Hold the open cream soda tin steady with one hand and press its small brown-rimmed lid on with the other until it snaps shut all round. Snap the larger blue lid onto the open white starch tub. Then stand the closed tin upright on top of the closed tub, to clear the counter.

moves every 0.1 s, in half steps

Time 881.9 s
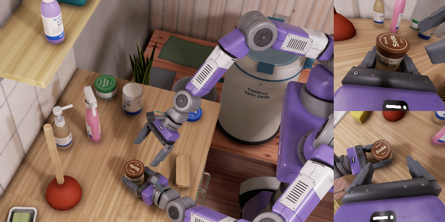C550 R499808464445576466447500585094e579712510 L488824455432524569571500570062e584775379

R562498588500524498500e505476624
R562502586500524500500e512486611
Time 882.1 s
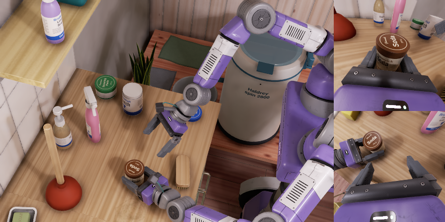C550 R507808475442577472456500590094e579709524 L488824455432524569571500570062e584775379

R560506584500524500500
R560508586500524500500
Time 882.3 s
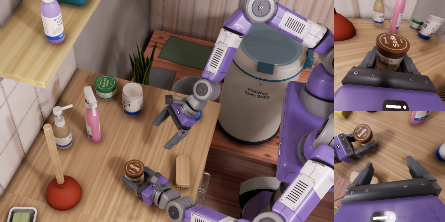C550 R514808484440576477465500594094e581708534 L488824455432524569571500570062e584775379

R560510588500526500500
R562514588500526498500
